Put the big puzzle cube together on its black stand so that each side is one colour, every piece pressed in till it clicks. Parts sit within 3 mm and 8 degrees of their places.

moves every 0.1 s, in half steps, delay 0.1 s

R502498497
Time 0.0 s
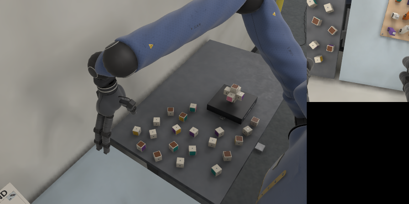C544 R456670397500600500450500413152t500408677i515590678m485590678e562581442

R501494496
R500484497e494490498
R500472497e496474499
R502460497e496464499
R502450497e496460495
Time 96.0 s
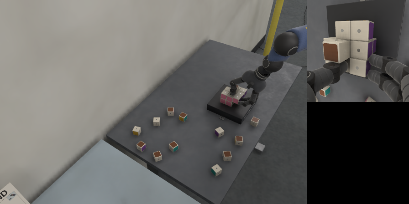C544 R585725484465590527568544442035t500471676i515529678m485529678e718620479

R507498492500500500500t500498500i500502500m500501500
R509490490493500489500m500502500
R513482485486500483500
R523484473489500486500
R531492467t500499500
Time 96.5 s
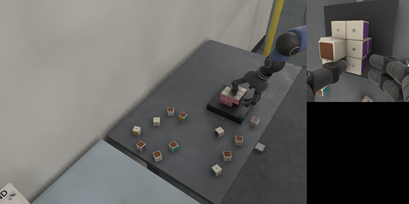C544 R588723481470593522570537439039t500469676i515530678m485530678e717617478

R522498475
R509502490
R498510499
R496516501
R498516499e499508502
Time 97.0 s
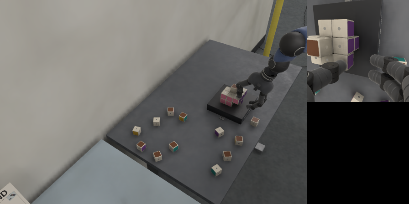C544 R592724478471593522571536439040t500468676i515531678m485531678e719618478

R500520500t500499501e499508502
hold
Rt500499502
hold
hold
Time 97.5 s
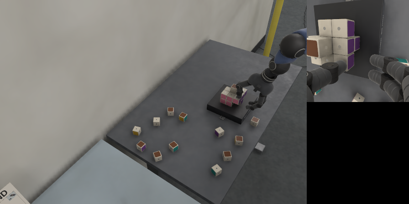C544 R592725478470592523570538440039t500469675i515531678m485531678e719618478

R499508502t500495502i500502500m500502500
R498498499495502494500
R488482492491512495500t500494502i500502500
R475466478489524497500
R462464466485544495500t500499500e422450508
R454474457480562496500t500502499e395448508
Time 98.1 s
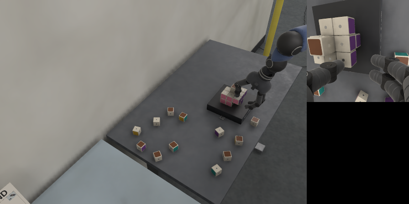C544 R588721475474594521562533429047t500463678i515533678m485533678e709611479

R453490456481572494500e388458510
R454500459483574495500e387470508
R451504460485576495500e386476503
R454508459487578494500
R454514459492578493500
